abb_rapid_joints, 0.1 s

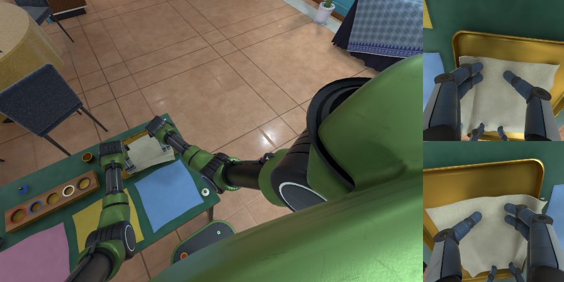R joints -16 23 61 -13 -50 -158, 635 -80 23, -7 0 -100, -100 2 7, 39, tips 0 -29 145, 12 26 147, -12 26 146. L joints -13 20 65 -9 -51 -164, 627 111 22, -7 0 -100, 100 -1 -7, 34, tips 0 26 145, 12 -26 147, -12 -26 147. Torso joints 713. Base. Head -32 60. Camera 90 -35 902, 42 -27 -87, -53 -85 0
T_ROB_R: MoveAbsJ [-15.8,23.1,61.0,-12.5,-50.1,-158.2], vmax, fine, tool0;
T_ROB_R: g_MoveTo 38.5;
T_ROB_R: Set_thumb [0.0,-29.2,145.3];
T_ROB_R: Set_index [11.5,26.4,146.6];
T_ROB_R: Set_middle [-11.5,26.4,146.4];
T_ROB_L: MoveAbsJ [-12.6,20.2,65.3,-9.1,-50.5,-164.4], vmax, fine, tool0;
T_ROB_L: g_MoveTo 34.4;
T_ROB_L: Set_thumb [0.0,25.8,145.2];
T_ROB_L: Set_index [11.5,-25.9,146.7];
T_ROB_L: Set_middle [-11.5,-25.6,146.9];
Set_torso [712.8];
Set_base [0.0,0.0,0.0];
Set_head [-32.0,60.0];

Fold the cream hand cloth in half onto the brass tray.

T_ROB_R: MoveAbsJ [-15.7,23.6,60.2,-12.5,-49.9,-158.2], vmax, fine, tool0;
T_ROB_R: g_MoveTo 69.7;
T_ROB_R: Set_thumb [0.0,-50.2,144.3];
T_ROB_R: Set_index [11.5,37.3,146.4];
T_ROB_R: Set_middle [-11.5,37.4,146.1];
T_ROB_L: MoveAbsJ [-12.4,20.7,64.2,-9.1,-50.0,-164.5], vmax, fine, tool0;
T_ROB_L: g_MoveTo 70.8;
T_ROB_L: Set_thumb [0.0,50.8,144.3];
T_ROB_L: Set_index [11.5,-38.4,146.6];
T_ROB_L: Set_middle [-11.5,-38.5,146.8];
Set_base [0.1,-0.1,0.0];
Set_head [-31.9,60.0];
